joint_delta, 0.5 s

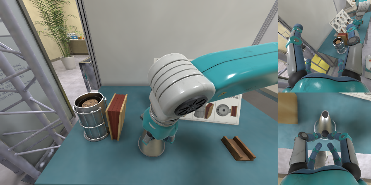R joints 59 29 -84 116 -140 89 58, 359 -79 121, 34 -1 -94, -69 -68 -24, 28, tips 0 -22 121, 19 0 120, 0 19 120, -19 0 121. L joints -6 42 46 113 -60 84 -121, 339 426 422, 56 -82 -14, -78 -57 26, 126, tips 0 73 123, 73 0 123, 0 -73 123, -73 0 123. Torso joints 573. Base. Head -6 32. Camera 165 -10 389, 84 -9 -53, -11 -99 0

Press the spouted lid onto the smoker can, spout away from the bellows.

R492498492480489483492510t500496502i507500503m500507503r493500503 B500500500
